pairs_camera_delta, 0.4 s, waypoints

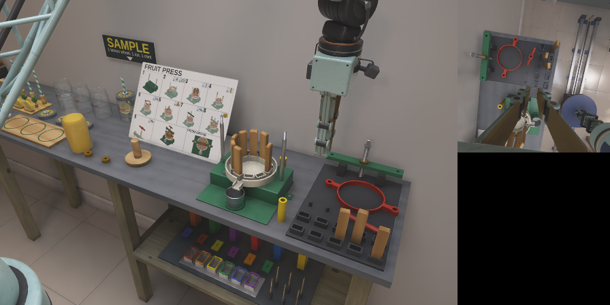R 238 -20 883, 2 82 57, -46 51 -72, 20. Camera 737, -2 -83 -56

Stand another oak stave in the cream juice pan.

position x=+46 y=+72 z=-41 rotation rx=-0.9 ry=-5.2 rz=-3.9 grip=-1
